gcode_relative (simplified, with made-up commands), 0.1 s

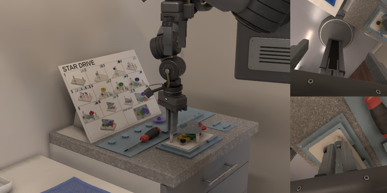R 397 -194 70, 0 0 -100, 79 -62 0, 13. L 315 39 394, 0 0 -100, 0 -100 0, 110. Camera -27 1119 593, 35 -89 -29, -93 -37 0

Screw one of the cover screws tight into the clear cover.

T1 G91 G1 X0.0 Y0.0 Z0.0 A0.0 B0.0 C12.9 S13.3
